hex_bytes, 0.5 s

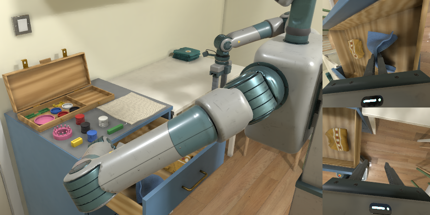R 287 667 1426, 0 100 -1, 63 1 78, 66. L -97 827 1015, 38 79 47, -47 61 -64, 10. Base. Camera 1548, 0 46 89, 100 -1 0

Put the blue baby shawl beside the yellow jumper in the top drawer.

8008008008008008007C180483B8997317F7814FD6800800800
